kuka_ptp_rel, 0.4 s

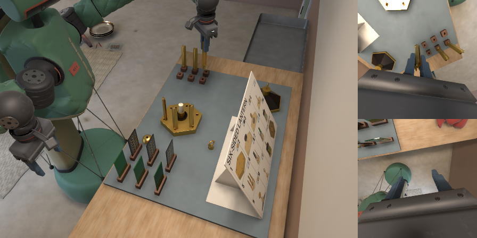R joints 71 126 -43 133 -60 104 -149, 272 -608 273, 0 0 -100, -28 -96 0, 72. L joints 110 23 -90 95 109 -96 -82, 740 -41 253, 0 0 -100, -43 90 1, 13. Torso joints 491. Base. Camera 673 -1023 918, -4 66 -75, 100 2 -3

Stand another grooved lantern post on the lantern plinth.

R: PTP_REL {A1 -0.03, A2 -0.02, A3 0.10, A4 0.01, A5 0.04, A6 0.04, A7 0.06}
L: PTP_REL {A1 2.70, A2 -7.15, A3 -2.64, A4 -3.41, A5 2.92, A6 2.95, A7 32.62}
L: GRIP(0.3)
